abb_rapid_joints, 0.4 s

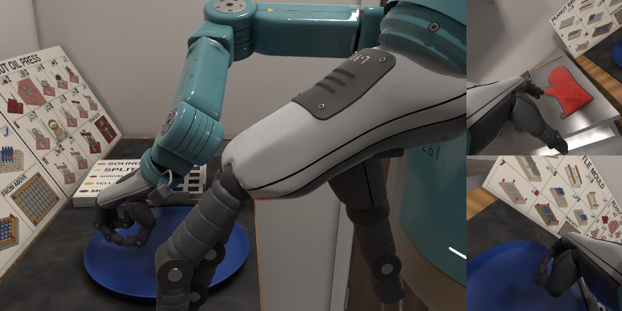R joints 104 25 -117 99 52 -80 117, 563 -162 31, 4 -3 -100, 84 -54 5, 0, tips 18 37 106, 19 53 108, 6 44 65. L joints 78 56 -41 132 66 -106 60, 446 244 237, 0 0 -100, -100 0 0, 96, tips 15 12 123, 21 -106 124, 4 -106 125. Torso joints 279. Base. Camera 517 422 391, -20 -92 -35, -98 21 0
T_ROB_R: MoveAbsJ [103.5,24.9,-117.0,98.9,52.1,-80.3,117.5], vmax, fine, tool0;
T_ROB_R: g_MoveTo 0.0;
T_ROB_R: Set_thumb [17.8,37.4,106.0];
T_ROB_R: Set_index [19.2,52.9,107.5];
T_ROB_R: Set_middle [6.3,43.5,65.1];
T_ROB_L: MoveAbsJ [77.8,55.7,-40.8,132.2,66.1,-106.3,59.7], vmax, fine, tool0;
T_ROB_L: g_MoveTo 96.0;
T_ROB_L: Set_thumb [15.2,12.0,123.1];
T_ROB_L: Set_index [21.2,-105.7,124.2];
T_ROB_L: Set_middle [4.1,-106.2,125.3];
Set_torso [279.4];
Set_base [0.0,0.0,0.0];

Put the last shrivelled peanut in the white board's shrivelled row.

T_ROB_R: MoveAbsJ [104.6,27.1,-116.9,100.4,52.3,-80.1,116.3], vmax, fine, tool0;
T_ROB_R: Set_thumb [18.4,39.8,104.7];
T_ROB_R: Set_index [19.9,51.0,106.0];
T_ROB_R: Set_middle [6.3,44.5,64.4];
Set_base [-0.2,-0.2,0.0];
